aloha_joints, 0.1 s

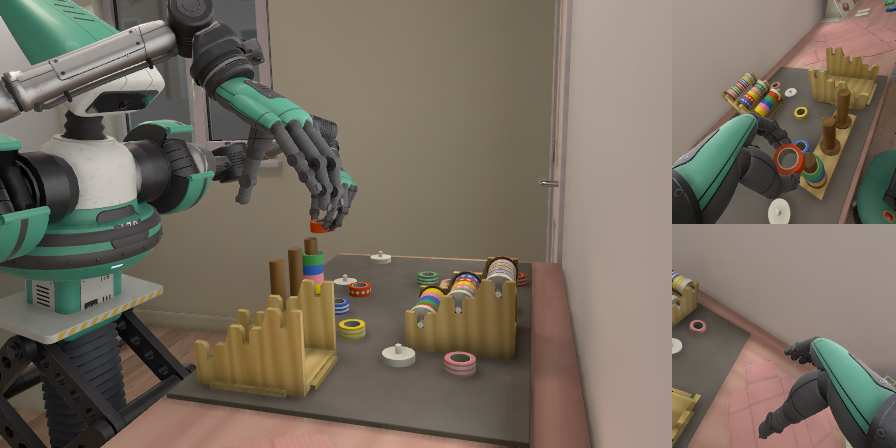R joints 120 50 -83 99 -100 87 -131, 553 -184 1158, 0 0 -100, 100 0 0, 96, tips 15 -12 123, 21 106 124, 4 106 125, -13 107 122, -28 104 102. L joints 123 105 -99 128 113 -69 -2, 364 295 1024, -15 -25 -96, -86 51 0, 38, tips 15 -19 125, 24 -72 125, 6 -71 125, -10 -42 56, -22 -42 51. Torso joints 226. Base. Camera 878 -763 1260, -41 89 -20, 91 41 -4
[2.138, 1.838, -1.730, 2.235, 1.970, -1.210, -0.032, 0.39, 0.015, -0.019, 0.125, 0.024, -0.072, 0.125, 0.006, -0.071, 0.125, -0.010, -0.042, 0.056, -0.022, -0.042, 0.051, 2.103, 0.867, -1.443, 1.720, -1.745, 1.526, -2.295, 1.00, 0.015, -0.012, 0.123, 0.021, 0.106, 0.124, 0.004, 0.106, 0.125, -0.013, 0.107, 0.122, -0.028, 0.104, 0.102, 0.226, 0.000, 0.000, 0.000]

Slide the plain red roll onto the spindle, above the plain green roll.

[2.172, 1.831, -1.774, 2.272, 2.004, -1.230, -0.077, 0.24, 0.017, -0.039, 0.121, 0.023, -0.061, 0.123, 0.006, -0.061, 0.122, -0.011, -0.044, 0.055, -0.021, -0.041, 0.051, 2.100, 0.867, -1.445, 1.722, -1.747, 1.524, -2.293, 1.00, 0.015, -0.012, 0.123, 0.021, 0.106, 0.124, 0.004, 0.106, 0.125, -0.013, 0.107, 0.122, -0.028, 0.104, 0.102, 0.228, 0.000, 0.000, 0.000]
